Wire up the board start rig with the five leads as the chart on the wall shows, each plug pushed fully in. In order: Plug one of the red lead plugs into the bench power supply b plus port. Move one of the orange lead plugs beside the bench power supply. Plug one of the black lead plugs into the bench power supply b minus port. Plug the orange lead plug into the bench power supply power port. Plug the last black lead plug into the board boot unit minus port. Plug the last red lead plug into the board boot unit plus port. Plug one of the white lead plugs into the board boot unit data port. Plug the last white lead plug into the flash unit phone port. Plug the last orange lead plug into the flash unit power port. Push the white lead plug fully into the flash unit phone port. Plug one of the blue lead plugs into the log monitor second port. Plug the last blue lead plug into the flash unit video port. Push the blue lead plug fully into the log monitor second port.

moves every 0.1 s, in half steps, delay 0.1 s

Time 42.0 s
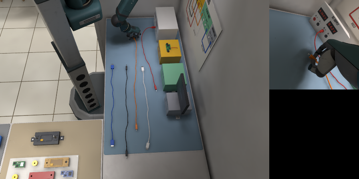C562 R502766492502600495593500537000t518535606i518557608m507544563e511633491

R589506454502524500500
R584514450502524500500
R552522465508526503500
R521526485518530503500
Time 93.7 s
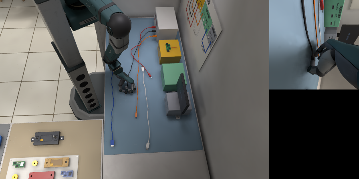C562 R489770385491571430599499486007t517532606i518565608m507544574e483646399

Rt500501500i500494500
Rt500497500i501494499
Ri501494499
Rt500497500i501494499
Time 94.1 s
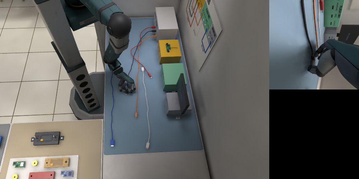C562 R489769385491571430599499486005t517532606i518562609m507544574e484646399

Ri501494499
hold
Ri501494499
Ri501494500
hold
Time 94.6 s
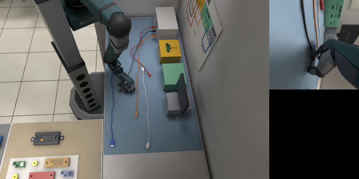C562 R489769385491571430599499486006t517530606i518558608m507544574e483646399

Ri501495499
Rt500502500i500497499
Rt501506498i501494496m500500498
Rt501509497i502491495m500500497
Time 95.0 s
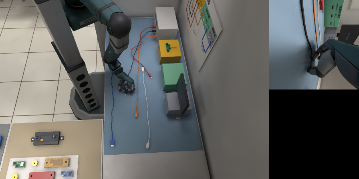C562 R489769385491571430599499486005t517530606i519556608m507544574e483646399

Rt501509496i502490494m500500497
Rt501508496i502489494m500500497
Rt501508496i502489494m500500497
Rm500500497
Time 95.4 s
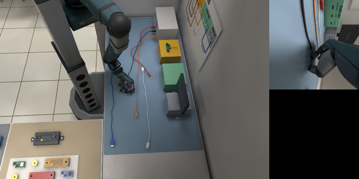C562 R489769385491571430599499486001t518534606i519555608m507544571e483646399

Rm500500497
R499502508502496504500
R504488526503482520500m500500497
R511474547504466536500
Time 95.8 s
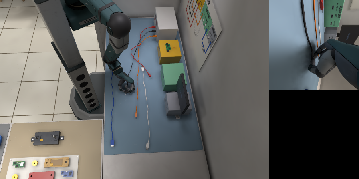C562 R489769385490571430599501487001t518534606i519555608m507544567e484646399

R512470557503458542500m500500497
R512478559499454542500
R514486561497450538500
R516492563498448536500m500501499
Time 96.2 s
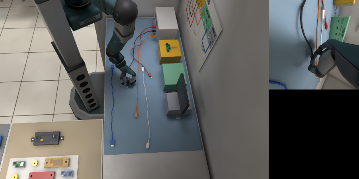C562 R491764396491569428594529516001t518534606i519555608m507544564e491633406

R516496565500448536500
R516496563502450536500
R518498563506452536500
R520498563509452539500
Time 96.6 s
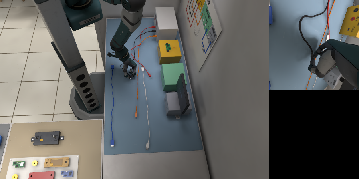C562 R495763410501567426570552548001t518534606i519555608m507545563e498626418

R523498568511454541500
R529500572513454541500
R533500578511452539500
R536500585510450535500
